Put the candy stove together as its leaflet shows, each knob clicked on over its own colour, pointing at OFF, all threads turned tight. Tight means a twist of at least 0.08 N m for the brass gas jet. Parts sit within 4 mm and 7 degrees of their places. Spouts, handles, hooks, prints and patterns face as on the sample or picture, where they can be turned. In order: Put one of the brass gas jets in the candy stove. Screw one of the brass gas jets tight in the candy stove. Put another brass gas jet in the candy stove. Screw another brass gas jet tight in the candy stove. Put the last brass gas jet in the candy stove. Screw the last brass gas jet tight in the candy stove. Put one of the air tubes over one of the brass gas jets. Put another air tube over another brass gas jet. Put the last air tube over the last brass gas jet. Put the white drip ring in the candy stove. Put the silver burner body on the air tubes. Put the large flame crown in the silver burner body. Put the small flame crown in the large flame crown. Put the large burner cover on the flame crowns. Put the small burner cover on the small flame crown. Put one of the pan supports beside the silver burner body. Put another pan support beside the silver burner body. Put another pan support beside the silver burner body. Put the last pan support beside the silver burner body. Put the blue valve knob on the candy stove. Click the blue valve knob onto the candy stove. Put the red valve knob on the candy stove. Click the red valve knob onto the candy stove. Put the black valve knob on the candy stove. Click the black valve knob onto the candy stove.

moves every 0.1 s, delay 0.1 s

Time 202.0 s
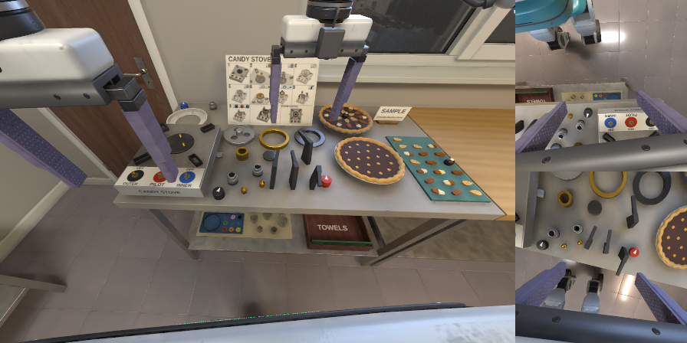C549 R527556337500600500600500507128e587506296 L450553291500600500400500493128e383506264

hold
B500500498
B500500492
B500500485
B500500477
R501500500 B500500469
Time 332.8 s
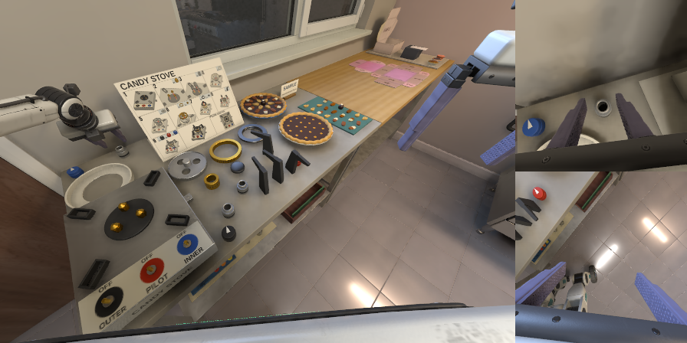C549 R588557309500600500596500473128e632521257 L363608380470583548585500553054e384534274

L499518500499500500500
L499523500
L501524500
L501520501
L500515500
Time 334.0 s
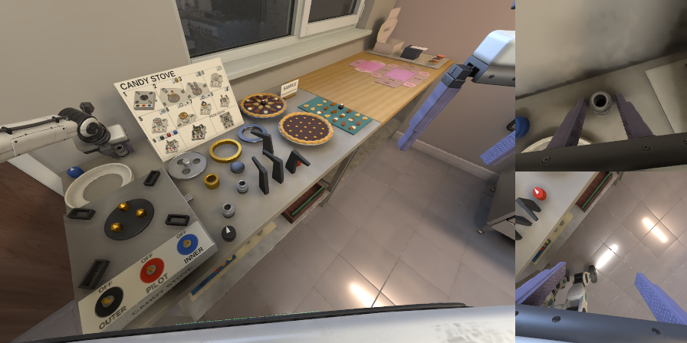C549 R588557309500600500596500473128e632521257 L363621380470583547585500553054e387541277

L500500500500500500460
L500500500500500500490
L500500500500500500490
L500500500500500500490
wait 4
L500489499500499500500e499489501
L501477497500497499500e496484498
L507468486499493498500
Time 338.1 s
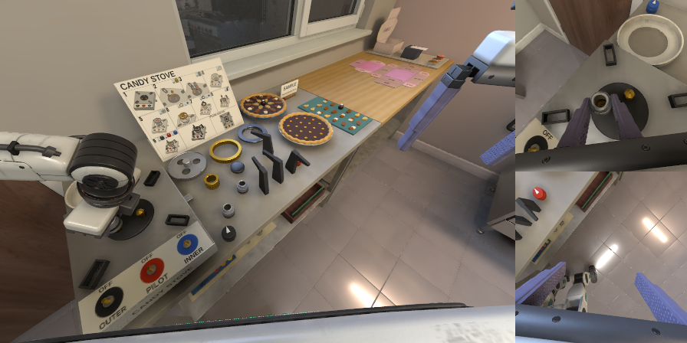C549 R588557309500600500596500473128e632521257 L412599293445583504507500600037e382518269

L500508500
L500508500
L500507500
L500504500
hold
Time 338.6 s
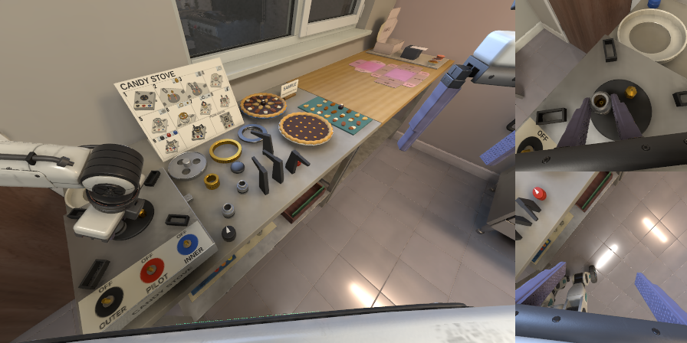C549 R588557309500600500596500473128e632521257 L412604293444583504507500600037e382521270

hold
L500501500499500500513
hold
L500501500500500500500
hold
hold
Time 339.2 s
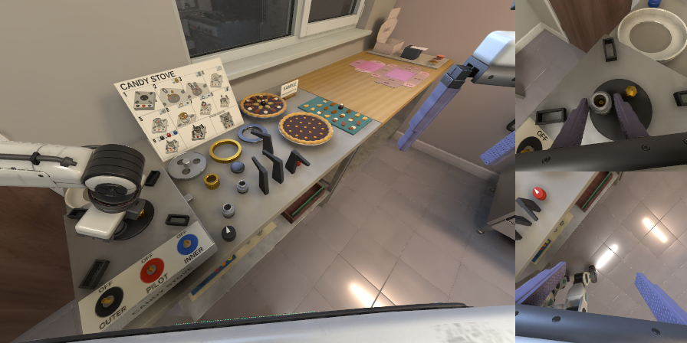C549 R588557309500600500596500473128e632521257 L412604293444583503507501600050e382521270

hold
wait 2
L500489500
L501477501
L507468504499501498500e499483493
L515467508498503495505e503480495
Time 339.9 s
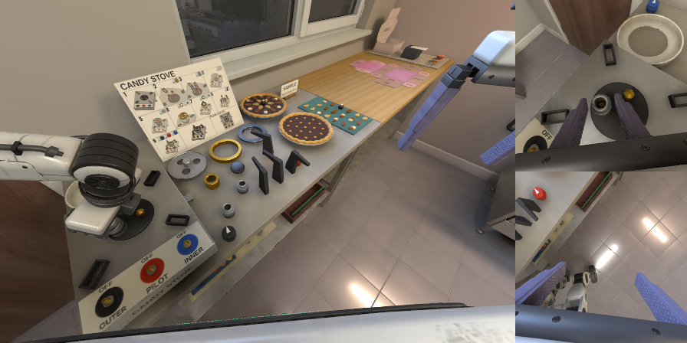C549 R588557309500600500596500473128e632521257 L412598294445583503507501600050e382519269

L529483515497505493500
L540501522496506491500
L546510526496506491500
L546511526496506491500
L546511525497506490500
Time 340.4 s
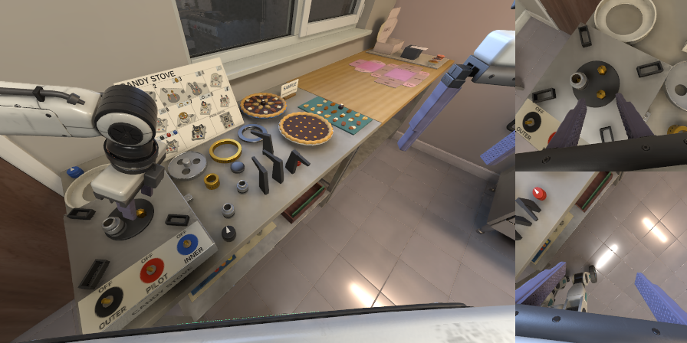C549 R588557309500600500596500473128e632521257 L431593304458591502517505598055e390514275

L546511526498507489500e524506520
L547511526498507490500e525506519
L547511526498507490500e527509519
L546511525498507490500e525511517
L546510526498507489500e524512515
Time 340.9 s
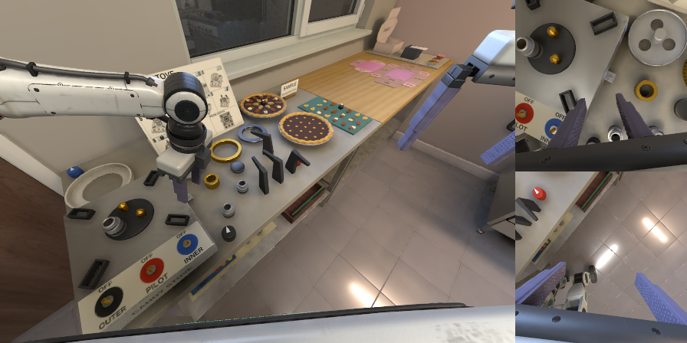C549 R588557309500600500596500473128e632521257 L457599318475597501530507595055e404518287

L546510526499507489500e525514514
L546510526500507490500e527514513
L544510525500506490500e528514512
L541511523500506490500
L529514516500505492500
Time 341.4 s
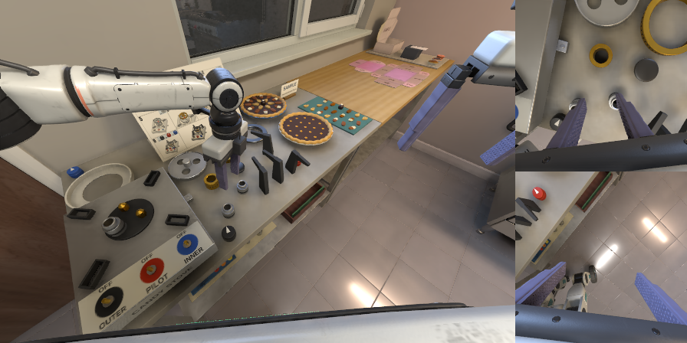C549 R588557309500600500596500473128e632521257 L482604332494600500543503590055e419525295

L515515509500503495500
L506510504501502497500
hold
hold
hold
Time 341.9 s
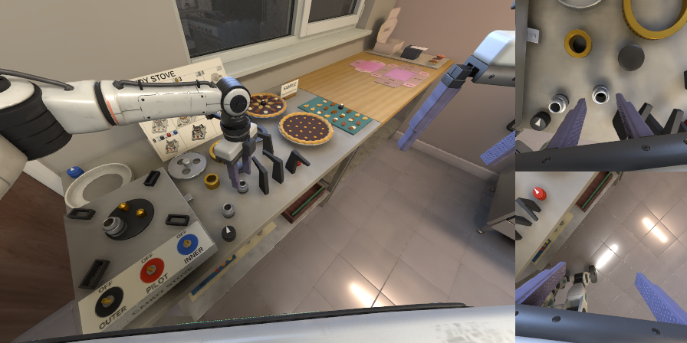C549 R588557309500600500596500473128e632521257 L488609335501600500547500588055e424530297

L499509501
L499517501500499501500
L499522500
L500522499
L500518500
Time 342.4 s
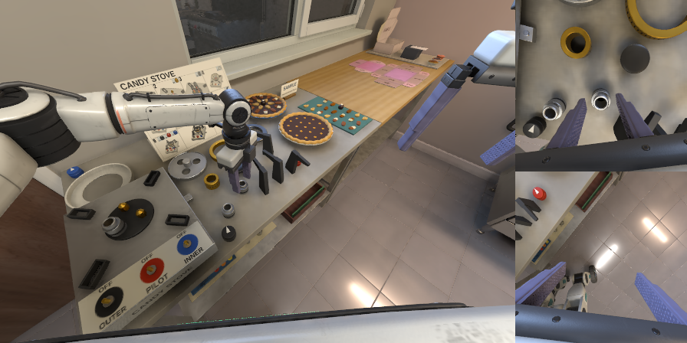C549 R588557309500600500596500473128e632521257 L488617335500600500546500589055e425534297

L500514500
L500507500e501500501
hold
hold
L500500500500500500460
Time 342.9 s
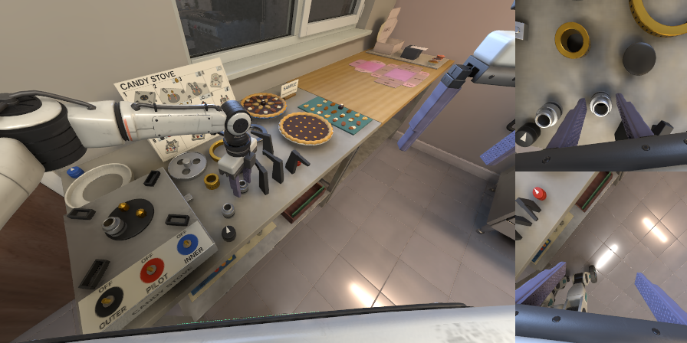C549 R588557309500600500596500473128e632521257 L488621335500600500546500589055e425536297

L500500500500500500460
L500500500500500500460
L500500500500500500460
L500500500500500500490
L500500500500500500490
L500500500500500500490
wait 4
L499488500
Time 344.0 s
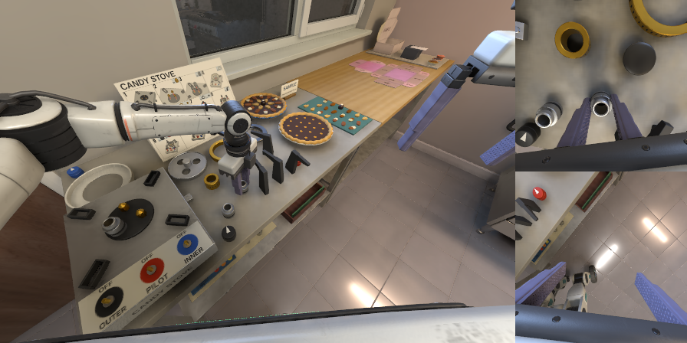C549 R588557309500600500596500473128e632521257 L488621335500600500546500589037e425536297

L496475499500501500500
L484468494
L470468489500502500500
L458475486e458483484
L451483483499502500500e456486480
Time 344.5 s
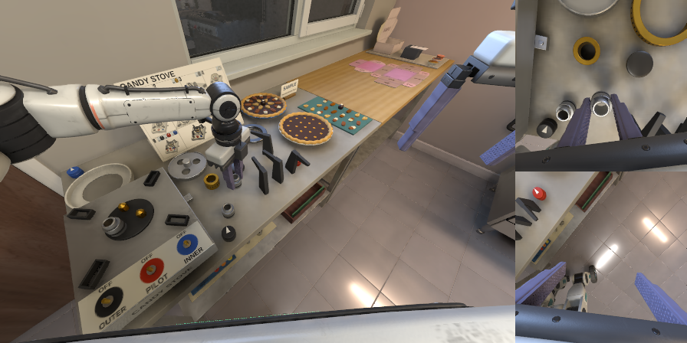C549 R588557309500600500596500473128e632521257 L478608332500600501548499588037e412528293

L449487482
L449487482499502501500
L449488482
L449488482499502500500
L449487483499502500500e464495464
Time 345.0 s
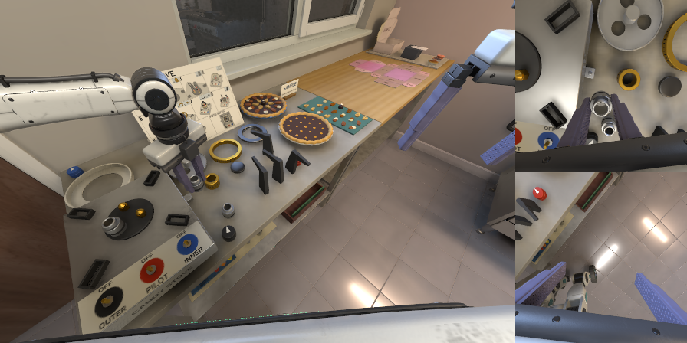C549 R588556309500600500596500473128e632521257 L450600322500600501551499586037e387525277

L449487482499502501500
L450487482500502501500
L450488483
L450488483499502500500
L453489484
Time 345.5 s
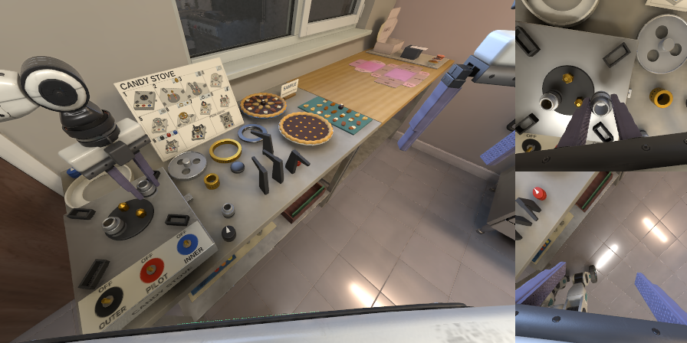C549 R588557309500600500596500473128e632521257 L425594314500600501554499584037e373525259

L466498488
L480507493500501501500
L492507497
hold
L500500500
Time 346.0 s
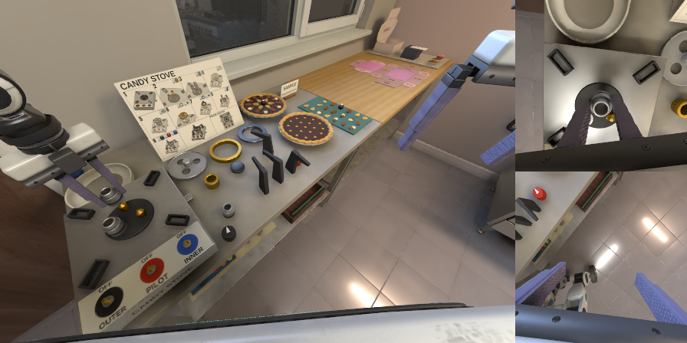C549 R588557309500600500596500473128e632521257 L410593308500600500556500583037e367529246

hold
L500501500
L500506500
L500511500
L500512500
L500511500e500500500
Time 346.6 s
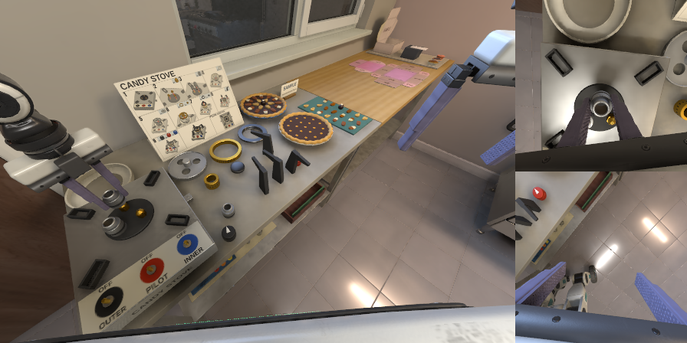C549 R588557309500600500596500473128e632521257 L409597308500600500556500583037e367529246

L500509500e501497501
L500508500e500500500
L500508500
L500508500
L500508500
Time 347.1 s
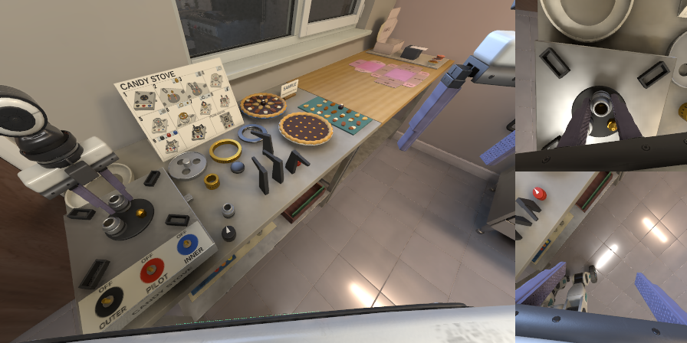C549 R588557309500600500596500473128e632521257 L409602308500600500556500583037e367530246

L500507500
L500504500
hold
hold
L500501500500500500513
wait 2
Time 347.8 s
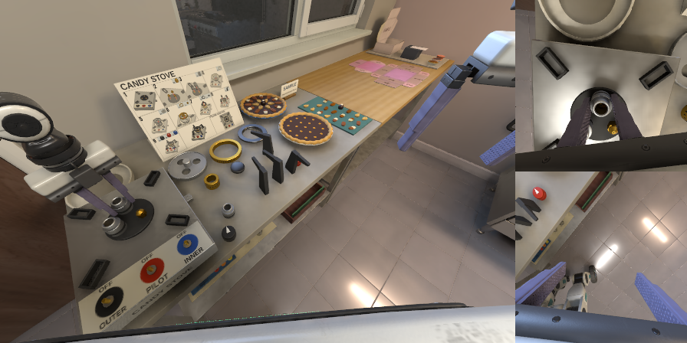C549 R588557309500600500596500473128e632521257 L409604308500600500556500583037e367531246

hold
hold
hold
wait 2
L500489500
L502477500
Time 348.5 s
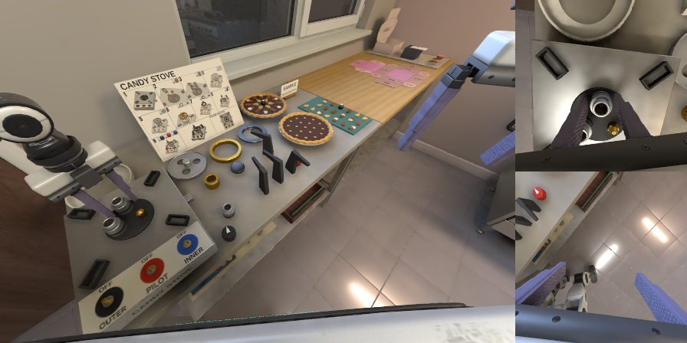C549 R588557309500600500596500473128e632521257 L409604308500600500556500583050e367531246

L507466500
L515463501499499500505
L530478503499498500500
L544497504500498500500e515489530
L550508504500498500500e518489533
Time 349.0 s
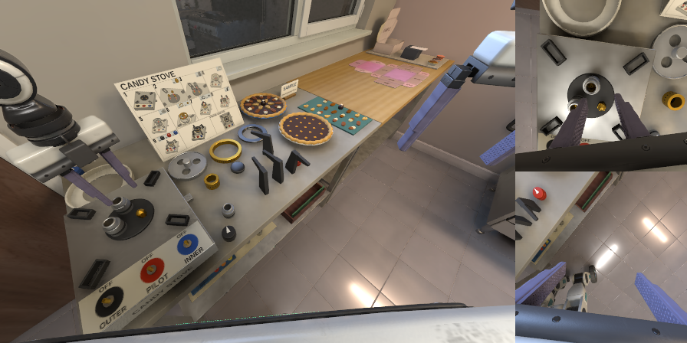C549 R588557309500600500596500473128e632521257 L419590309500600500554500584051e369526251

L551510503500498500500
L550511503500498500500
L550512504500498499500
L550512504500498499500
L550511504500498499500e532498533
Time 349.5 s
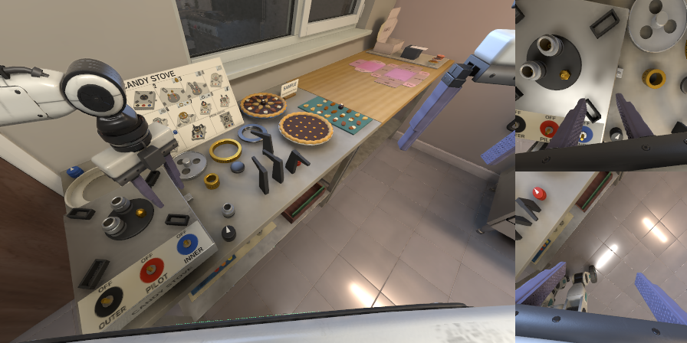C549 R588556309500600500596500473128e632521257 L447595311499600500551501586055e382523270

L550511504500498499500e536499532
L550512504e537500529
L546516503500498499500
L539519503
L525521502501499500500
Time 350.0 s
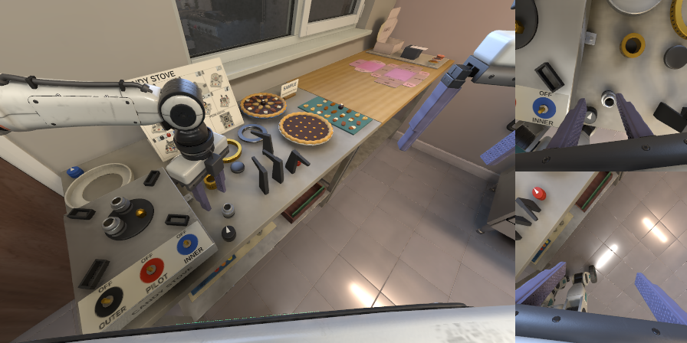C549 R588557309500600500596500473128e632521257 L473603313499600499548501588055e402523287

L511520501501499500500
L503512500
hold
hold
hold
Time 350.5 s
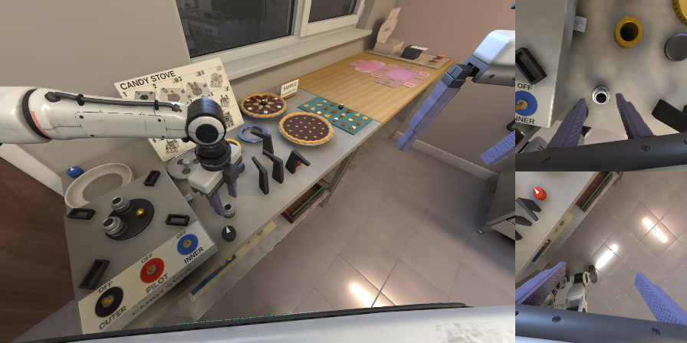C549 R588557309500600500596500473128e632521257 L478610313499600500547500588055e408527291

hold
L499500501
hold
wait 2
L500508499
L500516499500500499500
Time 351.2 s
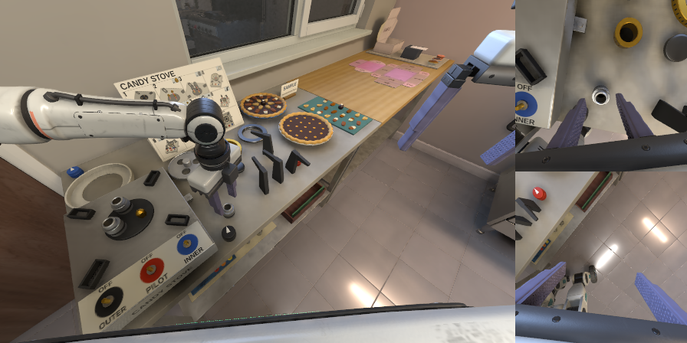C549 R588557309500600500596500473128e632521257 L478609313500600500547500588055e408527291

L500521499
L500521500
L500518500
L500513501500500500500e504505502
L500507500e502501501
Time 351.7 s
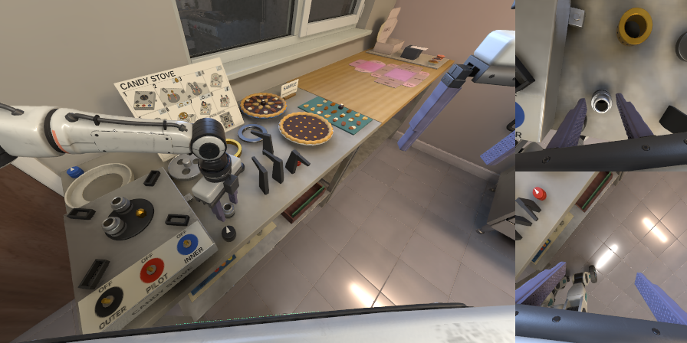C549 R588557309500600500596500473128e632521257 L478619313500600500547500588055e408533292

Le500499500
hold
L500500500500500500460
L500500500500500500460
L500500500500500500460
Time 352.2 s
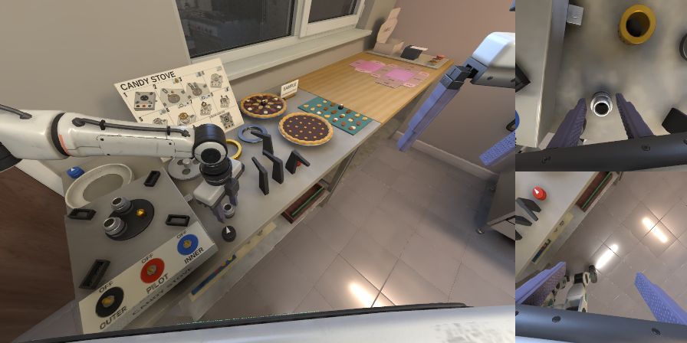C549 R588557309500600500596500473128e632521257 L478622313500600500547500588055e409534292

hold
L501500500500500500460
hold
L500500500
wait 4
L500489500500499500500
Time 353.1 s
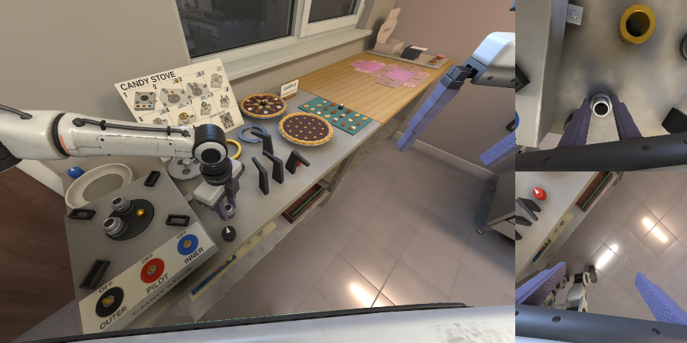C549 R588557309500600500596500473128e632521257 L478622313500600500547500588036e409534292

L499478500500498500500
L494467499500496500500
L487461498500493500500
L476462495499492500500e476479484
L466469493499492500500e471482479
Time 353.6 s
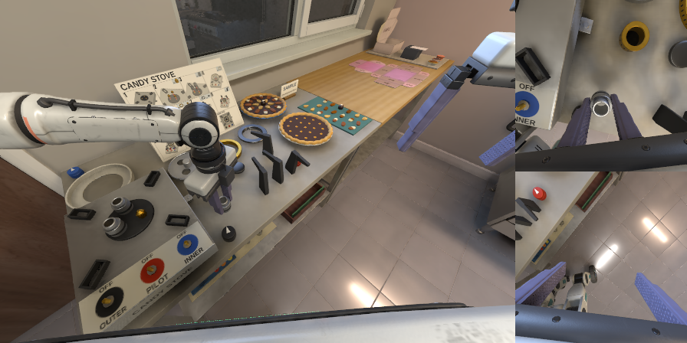C549 R588557309500600500596500473128e632521257 L475609313501600500541499591036e405527289

L459478492499491500500
L455485492500491501500
L453489492500492501500
L453489492500492501500
L453489491499492501500
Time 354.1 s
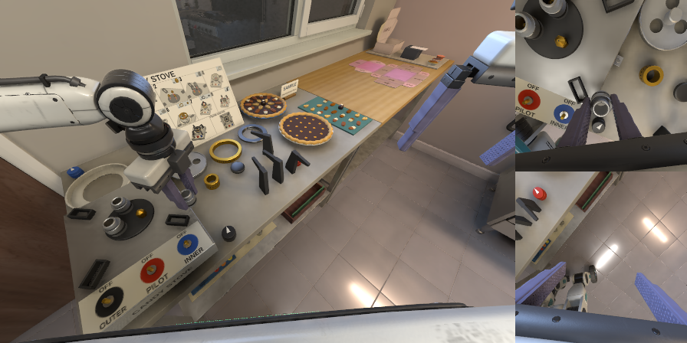C549 R588557309500600500596500473128e632521257 L453597308501600500526499597036e386522274

L453490491499492500500e473500462
L455490492500492500500
L459492493500492501500
L470500495499494501500
L483508497499496501500
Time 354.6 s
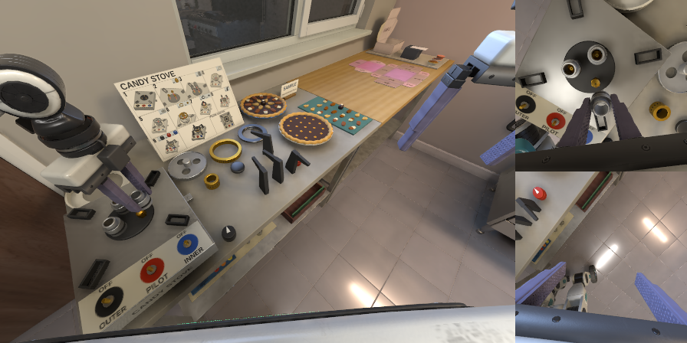C549 R588557309500600500596500473128e632521257 L428591304501600500511500599036e371524254

L493508499500498501500
hold
hold
hold
L500506500
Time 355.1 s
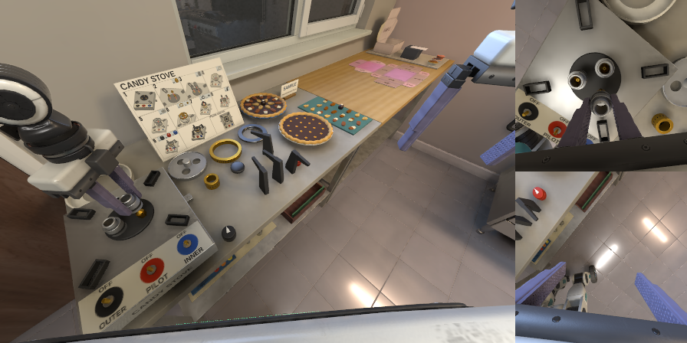C549 R588557309500600500596500473128e632521257 L424593303500600500507500600036e370526251

L500512500
L499513499
L500510500
L500509500
L500509500
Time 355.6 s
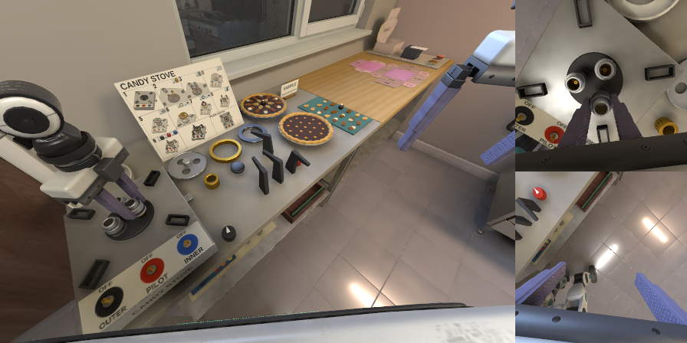C549 R588557309500600500596500473128e632521257 L424599303500600500507500600036e369527251

L500508500
L500508500
L500508500
L501507500
L501504500
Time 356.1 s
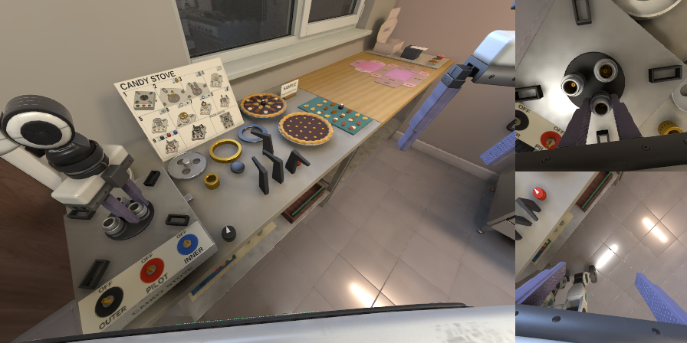C549 R588557309500600500596500473128e632521257 L423604303500600500507500600036e369529251

hold
hold
L500501500500500500514
hold
hold
hold
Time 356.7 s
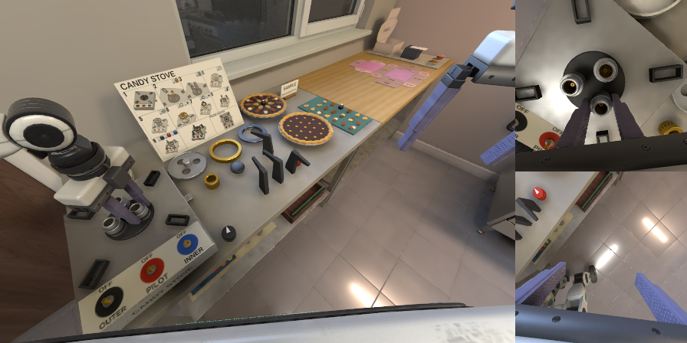C549 R588557309500600500596500473128e632521257 L424604303500600500507500600050e369529251

hold
hold
L499488500
L498474500
L491464502500502499500e499489493
L481463504499505500477e496489488
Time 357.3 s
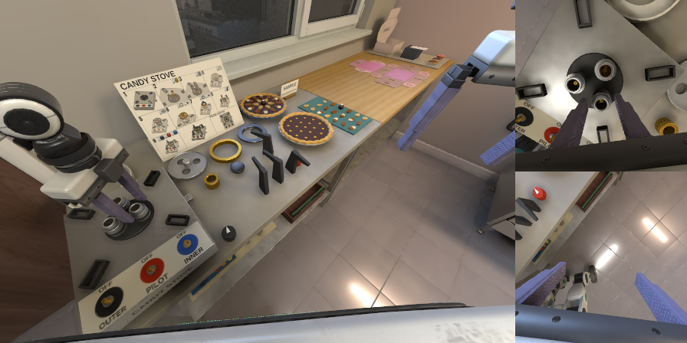C549 R588557309500600500596500473128e632521257 L423597303500600500507500600050e369528251

L465479507499507500500
L453498510500508500500
L447508511500508500500
L446510510500507501500
L447510510500507501500
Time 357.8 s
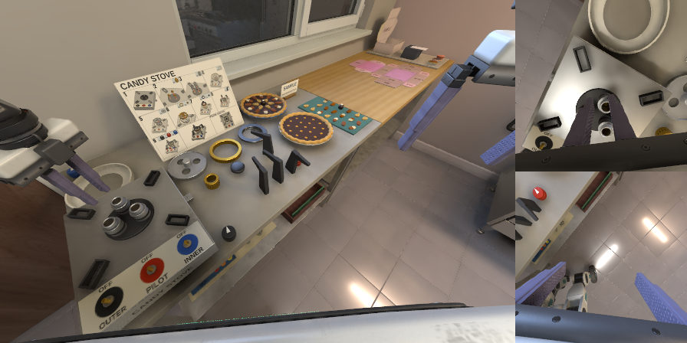C549 R588557309500600500596500473128e632521257 L401591308501600499521500598027e366528242

L447511511500508501500
L446511511501508501500
L447511511501508501500e500500499
L448512511501507501500e501498504
L450515511501507501500
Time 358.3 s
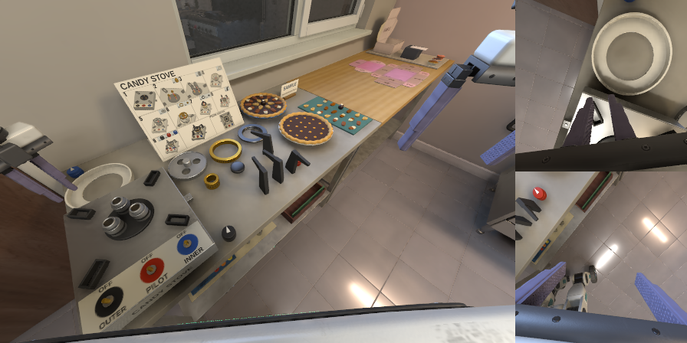C549 R588557309500600500596500473128e632521257 L371597314501600499534500594027e365531239

L458527509500508501500
L469537507500508501500
L483535505501506501500
L494526502501504501500
L499514501
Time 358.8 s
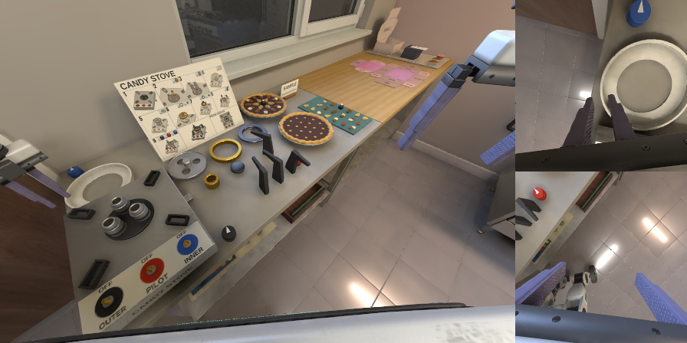C549 R588557309500600500596500473128e632521257 L354612317501600499546500589027e366533244

hold
hold
hold
L500509501
L501518501501500500500
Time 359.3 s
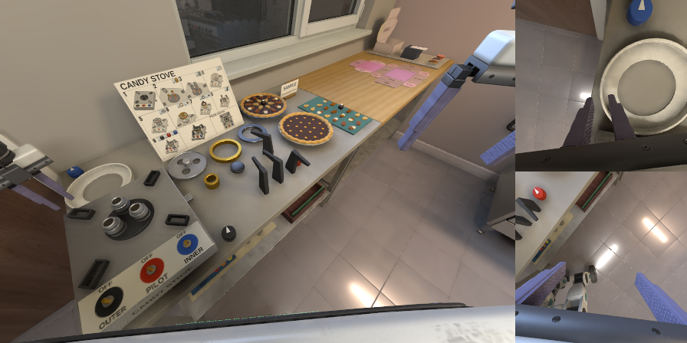C549 R588557309500600500596500473128e632521257 L354615317500600500547500588027e366534244

L501520501
L500516500
L500509500
hold
hold
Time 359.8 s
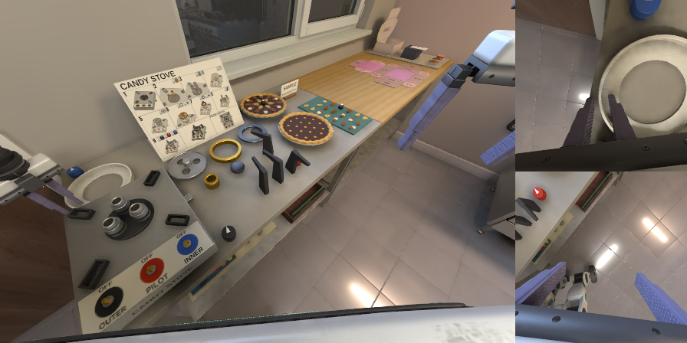C549 R588557309500600500596500473128e632521257 L354623317500600500547500588027e367537246

L500500500500500500473
hold
hold
hold
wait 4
L500488500
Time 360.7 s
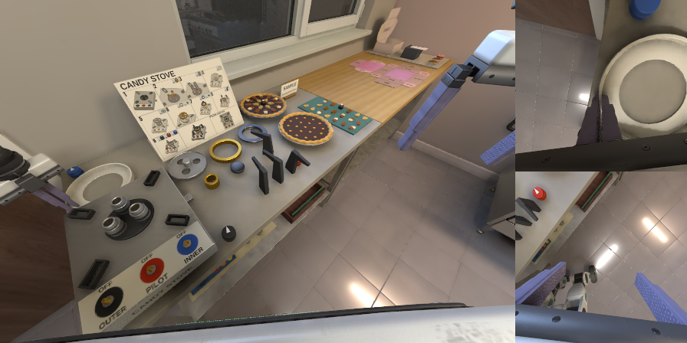C549 R588557309500600500596500473128e632521257 L354623317500600500547500588004e367537246

L500475500
L501461501e499488494
L503453499501501500500
L506452497500506500500
L510458493500511499500
